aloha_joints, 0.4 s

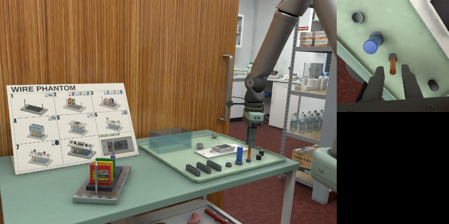R joints 54 21 -4 137 4 22 -48, 221 -292 938, 0 0 -100, -24 -97 0, 26. Torso joints 590. Base. Camera 739 643 1242, -21 -96 -19, -98 21 4
[0.949, 0.373, -0.075, 2.387, 0.075, 0.382, -0.844, 0.23, 0.590, 0.000, 0.000, 0.000]

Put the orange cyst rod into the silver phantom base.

[0.956, 0.414, -0.067, 2.389, 0.082, 0.338, -0.851, 0.23, 0.590, 0.000, 0.000, 0.000]
